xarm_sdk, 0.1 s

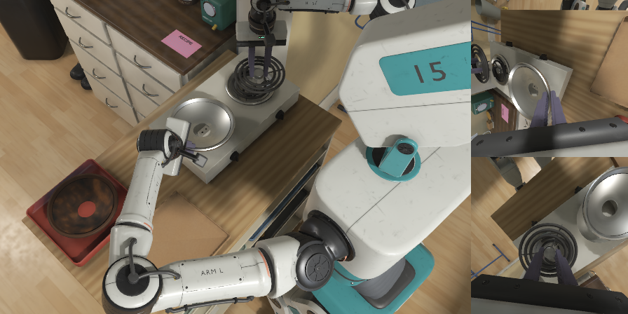R 545 -93 169, 0 0 -100, 61 80 0, 29. L 480 208 132, 29 -43 -86, -48 71 -52, 8. Base. Camera -38 473 1043, 40 -32 -86, -64 -77 0
right.set_servo_cartesian([544.7, -93.3, 168.7, -179.9, 0.0, 142.7])
right.set_gripper_position(191)
left.set_servo_cartesian([480.1, 208.0, 132.5, -148.8, -0.1, -145.9])
left.set_gripper_position(55)
base.move(0.0, 0.0, 0.0)

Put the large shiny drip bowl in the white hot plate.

right.set_servo_cartesian([544.5, -93.3, 169.7, -179.9, 0.0, 142.7])
right.set_gripper_position(0)
left.set_servo_cartesian([497.3, 189.7, 122.0, -148.0, 0.2, -145.8])
left.set_gripper_position(0)
base.move(0.0, 0.1, 0.0)
